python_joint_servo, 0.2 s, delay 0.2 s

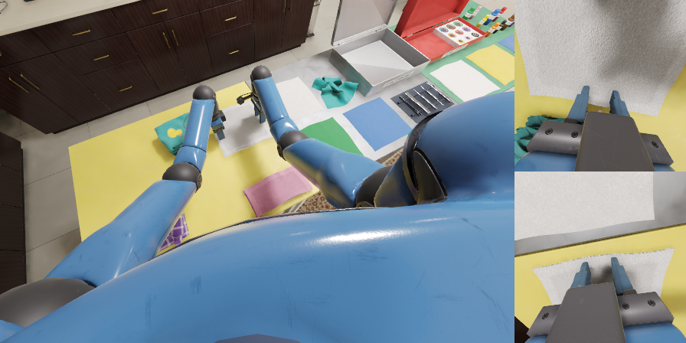R joints 1 39 56 0 -95 80, 657 -221 836, 1 0 -100, -99 -16 -1, 40. L joints -22 42 52 3 -92 -59, 627 -15 836, 1 -6 -100, -99 -16 0, 40. Torso joints 653. Base. Camera 84 -18 1561, 39 -13 -91, -31 -95 0
right.servo_j([0.009, 0.683, 0.984, -0.001, -1.662, 1.402])
right.gripper.move(0.040)
left.servo_j([-0.380, 0.727, 0.905, 0.047, -1.600, -1.028])
left.gripper.move(0.040)
torso.move(0.653)
base.move(0.000, 0.000, 0.000)

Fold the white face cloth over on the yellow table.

right.servo_j([0.010, 0.689, 0.959, 0.000, -1.648, 1.402])
right.gripper.move(0.035)
left.servo_j([-0.381, 0.739, 0.865, 0.045, -1.583, -1.028])
left.gripper.move(0.035)
